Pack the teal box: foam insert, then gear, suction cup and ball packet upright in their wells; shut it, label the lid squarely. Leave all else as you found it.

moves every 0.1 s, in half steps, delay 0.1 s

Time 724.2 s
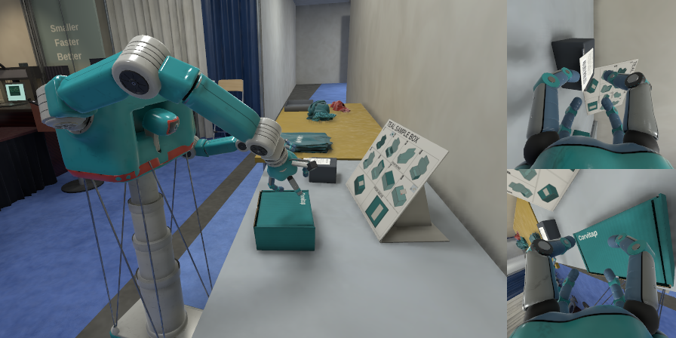C519 R522584458537574556412548494064t500461623i539500623m500538623r461500623e444502417 L539603582596515476527430566049t500532624i531500623m500469623r468500623e418600617

L536522487497502492500
L538508491500500497500
L535504491
L521500495
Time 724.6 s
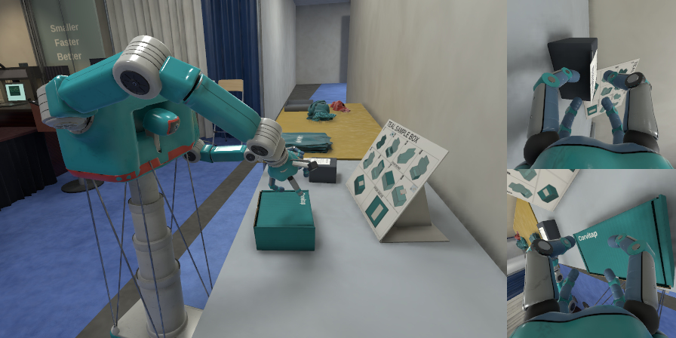C519 R523584458537574556412548494064t500461623i539500623m500538623r461500623e444502417 L548607579596510475525430566049t500532624i531500623m500469623r468500623e426602613

hold
hold
hold
Rt500504500i495500500m500495500r504500500 Lt500495500i496500500m500505500r504500500
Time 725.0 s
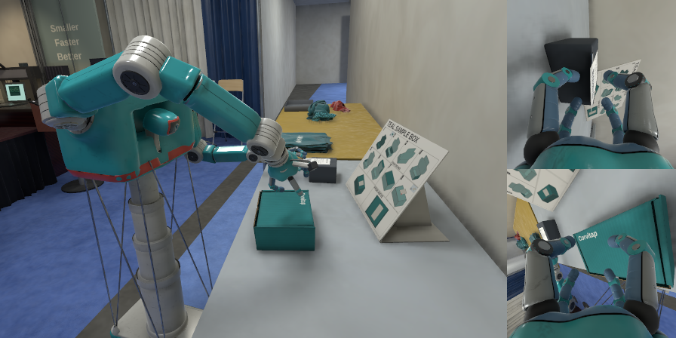C519 R522584458537574556412548494063t500461623i539500623m500538623r461500623e444502417 L549607579596511475525430566049t500532624i531500623m500469623r468500623e427602613

Rt500505500r505500500 Lt500494500i495500500r505500500
Ri494500500m500495500r505500500 Lt500494500i495500500m500506500r505500500
Rt500505500i494500500m500495500r505500500 Lt500494500i495500500m500506500r505500500
Rt500505500i494500500m500494500r505500500 Lt500494500i495500500m500506500r505500500
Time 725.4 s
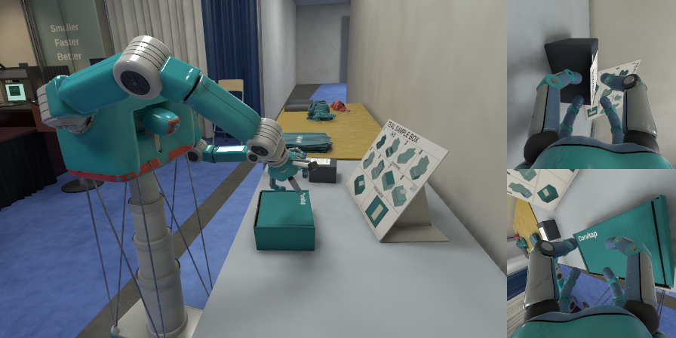C519 R522584458537574556412548494051t500467623i532500624m500532623r467500623e444502417 L548607579596511475525430566035t500524624i526500623m500476623r474500623e427602613

Ri494500500m500494500r505500500 Lt500494500i495500500m500506500r505500500
Rt500504500i494500500m500494500r505500500 Lt500494500i495500500m500506500r505500500
Rt500504500i494500500m500494500r505500500 Lt500494500i495500500m500506500r505500500
Rt500504500i494500500m500494500r505500500 Lt500494500i495500500m500506500r505500500
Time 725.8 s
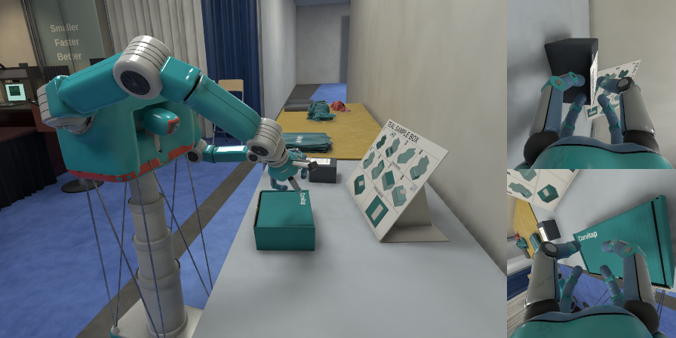C519 R522584458537574556412548494041t500472623i526500624m500526623r472500623e444502417 L548607579596511475525430566023t500517624i521500623m500481624r479500623e427602613

Rt500504500i494500500m500494500r505500500 Lt500494500i495500500m500506500r505500500
Rt500504500i494500499m500494499r505500500 Lt500494500i495500500m500506500r505500500
Rt500504500i494500499m500494499r505500500 Lt500494500i495500500m500506500r505500500
Rt500504500i494500500m500495500r505500500 Lt500494500i495500500m500506500r505500500
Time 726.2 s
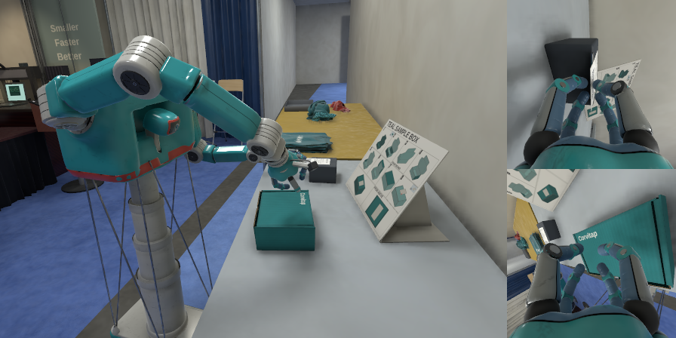C519 R522584458537574556412548494028t500477623i519500623m500519623r478500623e444502417 L548607579596511475525430566007t500509624i515500623m500489624r485500623e427602613

Rt500504500i495500500m500495500r505500500 Lt500494500i494500500m500507500r506500500
Rt500504500i495500500m500496500r505500500 L499496499t500498499i494500500m500507499r506500500
Rt500504500i495500500m500495500r505500500 Lt500500499i494500500m500507499r506500500
Rt500504500i495500500m500495500r505500500 Li494500499m500503498r506500499
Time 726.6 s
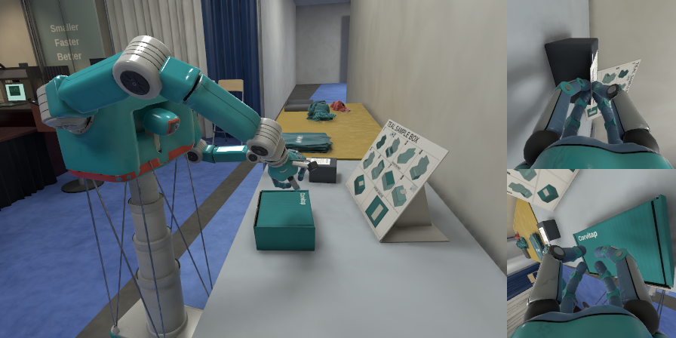C519 R522584458537574556412548494020t500482623i514500623m500515623r483500623e444502417 L548607579596511475525430566003t500509624i510500624m500492625r490500624e427602613

Rt500505500i495500500m500495500r505500500 Li493500499
Rt500505500i494500500m500495500r505500500 Lt500494497i495500497m500508496r505500497
Rt500505500i494500500m500495500r506500500 Lt500491495i490500493m500514493r510500494
Rt500505500i494500500m500495500r506500500 Lt500490495i488500492m500516492r512500493
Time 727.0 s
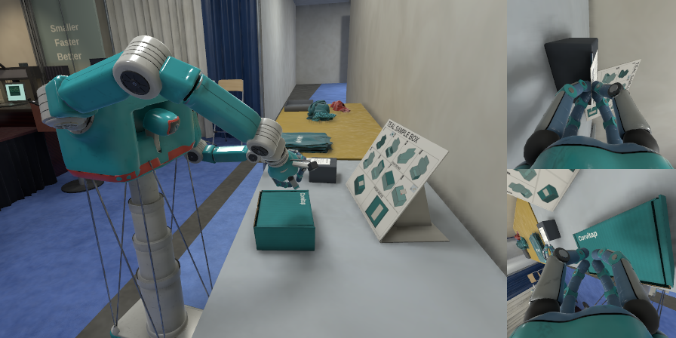C519 R522584458537574556412548494008t500487623i508500624m500509624r489500624e444502417 L548607579596511475525430566001t500508623i507500624m500493624r492500623e427602613

Rt500505500i494500499m500494499r506500499 Li489500493m500514492
Rt500505500m500494499r506500499 Lr510500494
Rt500505500r506500500 Lt500492496
Rt500506499r505500499
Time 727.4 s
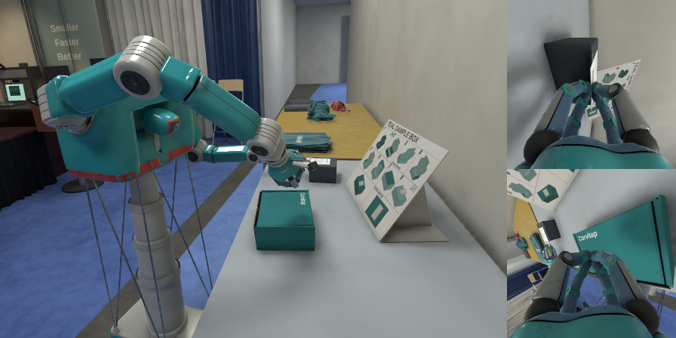C519 R522584458537574556412548494003t500492624i507500625m500508625r492500625e444502417 L548607579596511475525430566000t500507623i507500623m500494624r493500623e427602613

Rt500503498i493500497m500493497r505500497
Rt500507496i488500494m500487494r511500494
Rt500511494i483500490m500482490r517500490
Rt500513493i481500488m500480488r519500489
R501500501500498500500t500512493i481500488r518500489 L499496501
R513524501500488500500 L496488502
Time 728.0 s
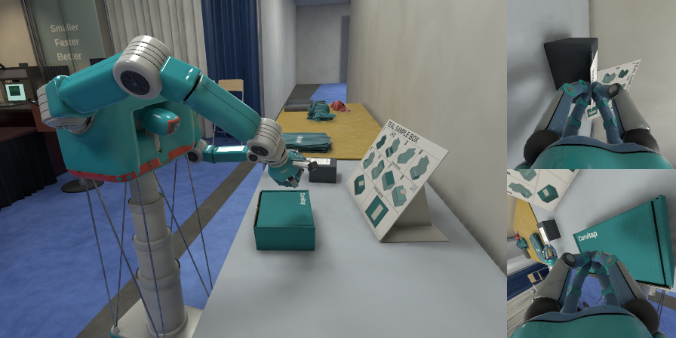C519 R523585458536574557412548493000t500493623i506500625m500506625r494500624e445503417 L548607579596511475525430566000t500507623i507500623m500494624r493500623e427602613

R524544500500480500500 L494476503
R517534499 L492466503m500515491
R506508500501496499500 L492454503e497498506
L493438502
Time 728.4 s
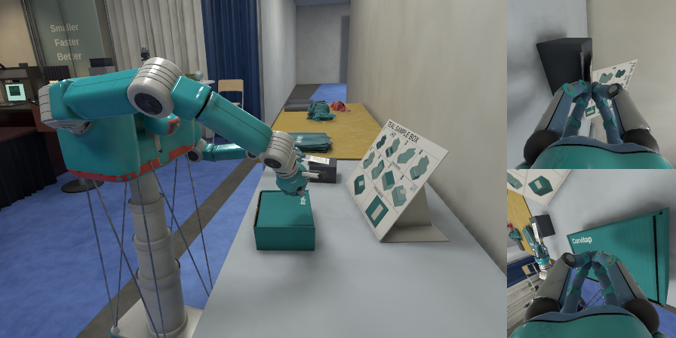C519 R526591458531574560413548486000t500494623i506500625m500506625r494500624e448513420 L547601579596511475525430566000t500507623i507500623m500494624r493500623e426602615

L493430499
L494428495497500503500
L492434488495502509500
L486446465492504520500
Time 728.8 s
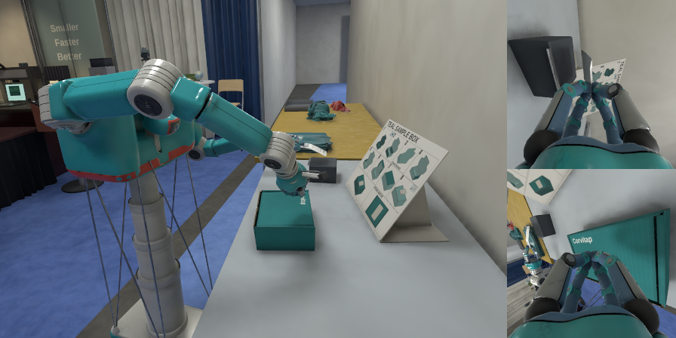C519 R526591458531574560413548486000t500494623i506500625m500506625r494500624e448513420 L545585577595515474529433568000t500507623i507500623m500494624r493500623e430600618

L478460442490506532500e545502487
L473468426490506534500e551508468
L470472421493506531500e553508457
L469476418498504526500r509501495
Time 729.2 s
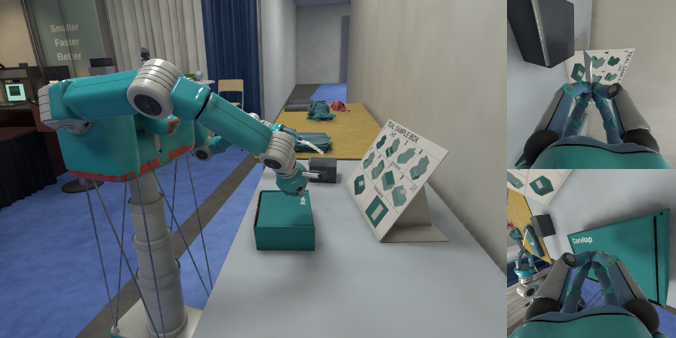C519 R526591458531574560413548486000t500494623i506500625m500506625r494500624e448513420 L540580563589533469545445570000t500507623i507500623m500494624r493500623e440601612

L469482418501504523500
L471484416502502518500
L471486416503502514500e541506429
L468490416505502513500e532504424
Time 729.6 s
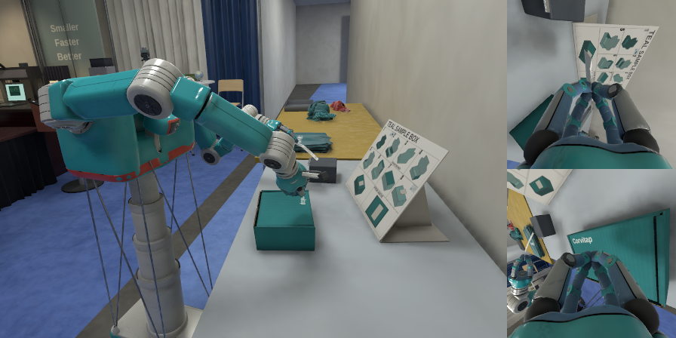C519 R526591458531574560413548486000t500494623i506500625m500506625r494500624e448513420 L533577542582547468554452569000t500507623i507500623m500494624r493500623e451602599

L468492416506500511500e529500427
L468492416507500507500e525498428
L469494415507500504500e517496428
L469496415508498500500e510494430
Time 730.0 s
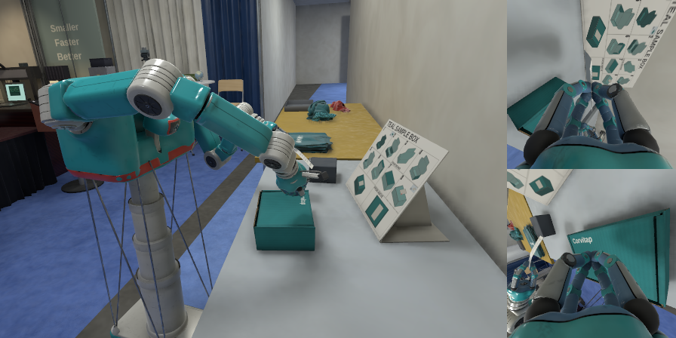C519 R526591458531574560413548486000t500494623i506500625m500506625r494500624e448513420 L527577526580552470556451567000t500507623i507500623m500494624r493500623e456602583

L468498416510496498500
L468502416508496497500t500493496r508501496
L468504416507496493500
L468506416508494488500
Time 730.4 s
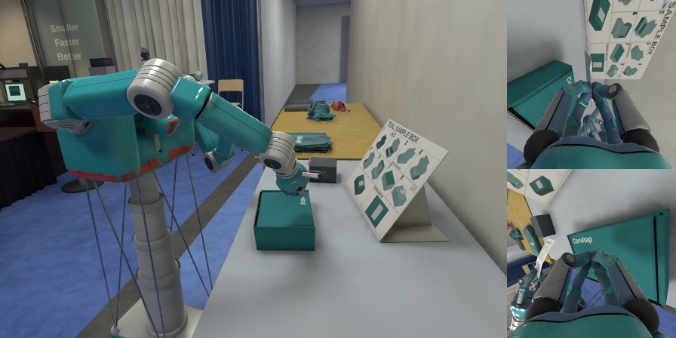C519 R526591458531574560413548486000t500494623i506500625m500506625r494500624e448513420 L520578505583551477552444565000t500507623i507500623m500494624r493500623e456600569

L468506416506494484500
L468510416505492480500
L467514418505492477500
L468518419503490470500e513480463
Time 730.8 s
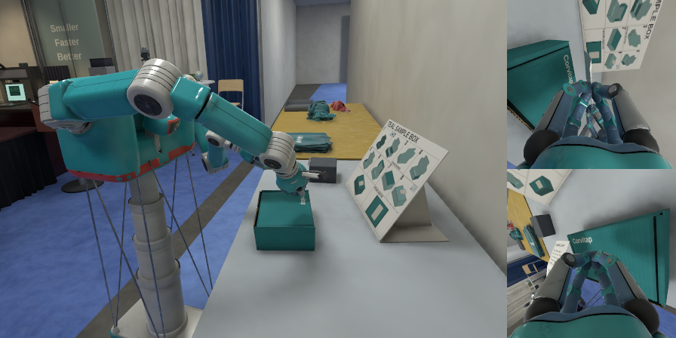C519 R526591458531574560413548486000t500494623i506500625m500506625r494500624e448513420 L513581486591538485538434565000t500507623i507500623m500494624r493500623e454598558

L471522425499490466500e535472467
L476524437496490463500e530474468
L482524451493492464500e520476467
L487512472495496476500e513482480
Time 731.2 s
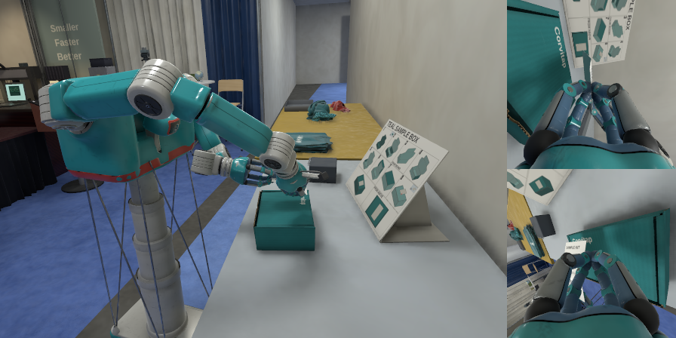C519 R526591458531574560413548486000t500494623i506500625m500506625r494500624e448513420 L508586473599511491514429569000t500507623i507500623m500494624r493500623e460592550

L495502493i488500493m501515491r508501496
hold
hold
L494518500e503500503
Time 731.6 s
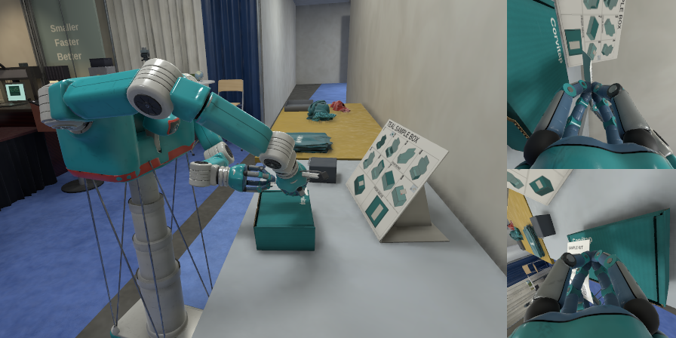C519 R526591458531574560413548486000t500494623i506500625m500506625r494500624e448513420 L508587472599510491514430570000t500507623i507500623m500494624r493500623e461591549

L492538500e500502503
L492544500502500504500e500502503
L490540499500502508500e496502502
L492530500501502517500e494502500
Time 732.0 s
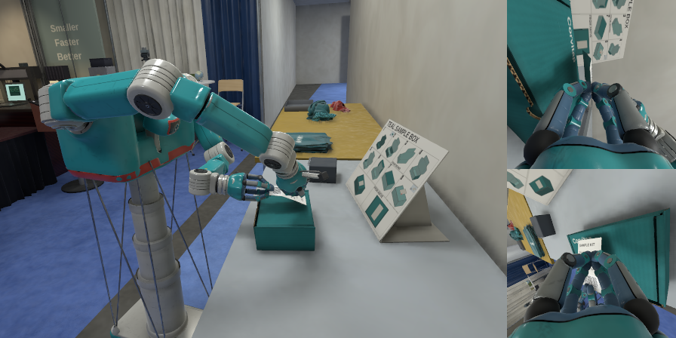C519 R526591458531574560413548486000t500494623i506500625m500506625r494500624e448513420 L507597472598515490517430569000t500507623i507500623m500494624r493500623e461592550

L492520500503500527500e500500497
L494512500503500530500e504498496
L496508502503500532500e507494495
L496508502503500532500t500494497m501516490r507501496e507492495
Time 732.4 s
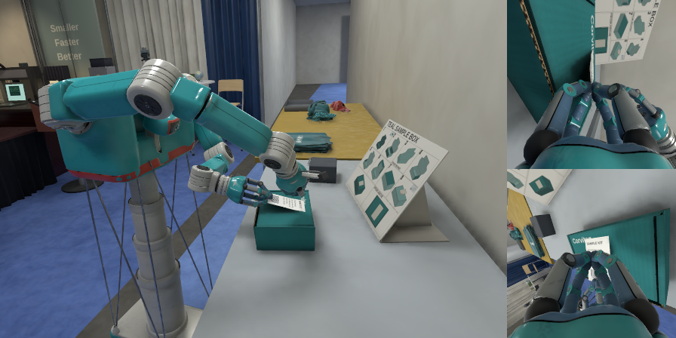C519 R526591458531574560413548486000t500494623i506500625m500506625r494500624e448513420 L506601472593535491531434568000t500507623i507500623m500494624r493500623e461591550

L496506502503500530500e510492492
L496502499502500518500i490500494r508501496
L497496500
hold
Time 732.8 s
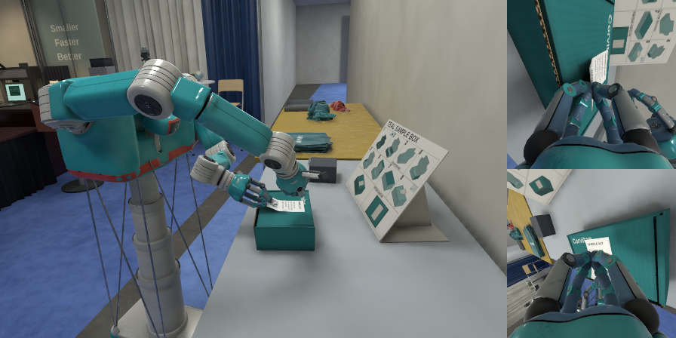C519 R526591458531574560413548486000t500494623i506500625m500506625r494500624e448513420 L505603472588548491541438567000t500507624i507500623m500494624r492500623e463590549

hold
R498518528500498500500t500514491i477500484m500477484r521500485
R498540555500496500500t500522484i467500472m500466471r532500473
R500546562t500527478i461500462m500461461r537500463
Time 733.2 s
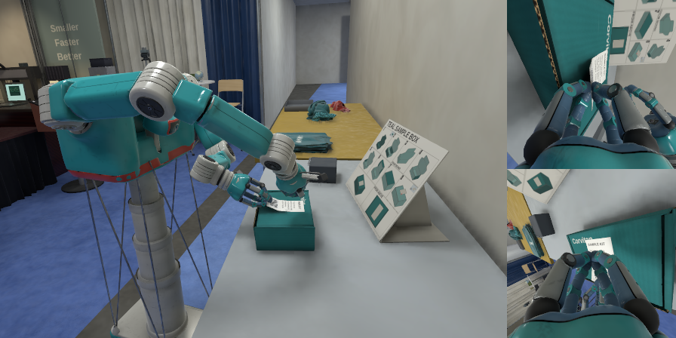C519 R526597466530574560414548484000t500494623i505500624m500506624r495500624e450517423 L505602472588547491541438567000t500507624i507500623m500494624r492500623e463590549

R500542554500498500500i461500461m500461461r537500463
R499534534
R498528514
R500526503
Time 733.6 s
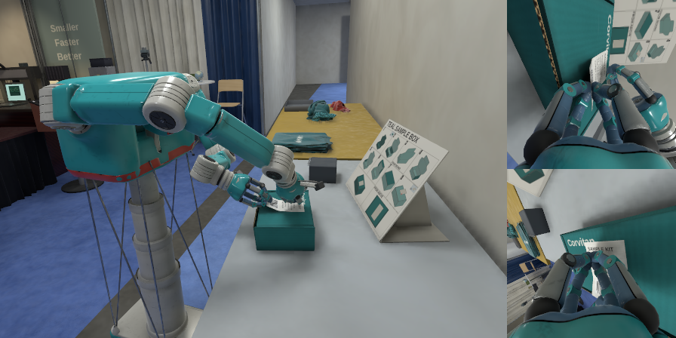C519 R527604472529574561414548484000t500495623i505500624m500505624r495500623e452524427 L505602472588547491540438567000t500507624i507500623m500494624r492500623e463590549

R497524500 Lr507501496
R497512500
R496508499 Lt500493496i489500494m500517489r508501496
R489492500 Lt500492496i488500493m500518488r510501495
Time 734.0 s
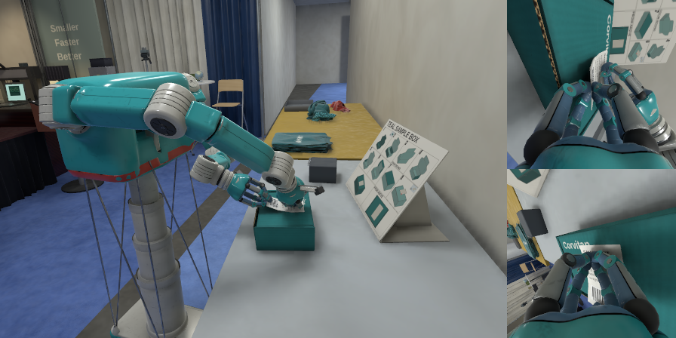C519 R527606472530574561414548484000t500495623i505500624m500505624r495500623e452526427 L505602472588547491540438567000t500507624i507500623m500494624r492500623e463590549

R477476501 Lt500493496i489500494m500517489r508501496
R467478500 Li490500494m500516490r507501496
R463496502 Lr507501496
R475518501500498500500e498502493 Lr507501496
